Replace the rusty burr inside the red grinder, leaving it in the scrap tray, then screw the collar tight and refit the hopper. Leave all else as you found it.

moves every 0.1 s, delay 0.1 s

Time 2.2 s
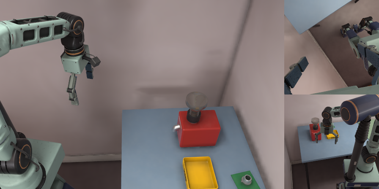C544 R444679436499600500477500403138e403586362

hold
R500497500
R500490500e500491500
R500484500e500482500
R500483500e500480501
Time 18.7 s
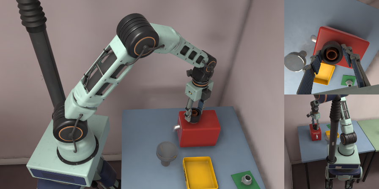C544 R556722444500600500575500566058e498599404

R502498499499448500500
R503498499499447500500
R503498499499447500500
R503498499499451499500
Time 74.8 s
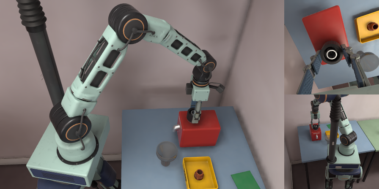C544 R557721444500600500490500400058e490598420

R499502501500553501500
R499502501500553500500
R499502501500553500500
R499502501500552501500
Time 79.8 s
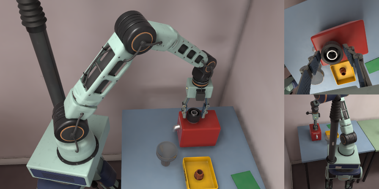C544 R556722444500600500600500509068e496599407

R500500500500448500500
R500500500500448499500
R500500500500448499500e505502490
R500500500499447500500
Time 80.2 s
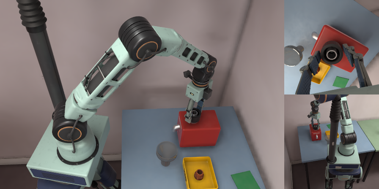C544 R556722444500600500563500578068e499600401

R501500500499447500500
R501500499500447500500
R500499499500450500500
R500500500500467500500
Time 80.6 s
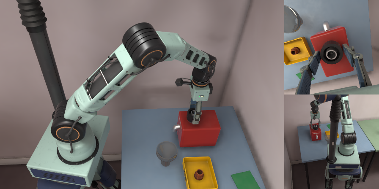C544 R556722444500600500487500599068e502602396

R500501501500488500500
hold
hold
R500500499500501500460
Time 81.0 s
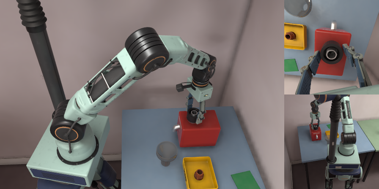C544 R556722444500600500459500591068e503603393

R500499499500500500460
R500499500500500500460
hold
hold
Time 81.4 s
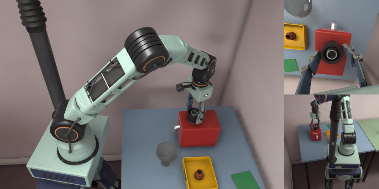C544 R556722444500600500459500591068e503603393

hold
R500500500500500500460
R500501499500500500490
R500501499500500500490
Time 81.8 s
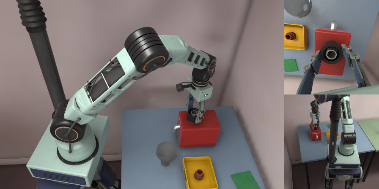C544 R556722444500600500459500591058e503603393

R500501499500500500490
R500501499500503500500
R500501499500520500500
R500501500500540500500
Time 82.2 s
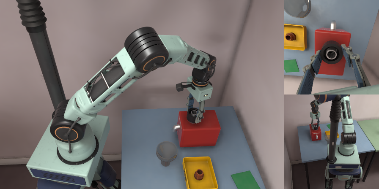C544 R556722444500600500464500593058e503602393

R500501500501550500500
R500501500501552500500
R500501500501551500500
R500501500501552500500
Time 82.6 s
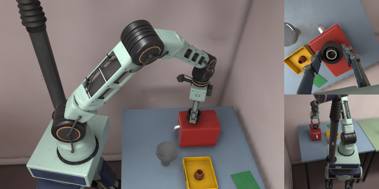C544 R556722444500600500536500593058e500601399

R500501500501553500500
R500501500501552500500
R500501500501552500500e491496515
R499501500501552499500
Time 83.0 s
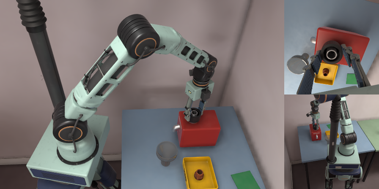C544 R556722444499600500592501540058e498599404

R499501500500552499500
R499502501500552500500
R500502501500551500500
R500502501500551500500
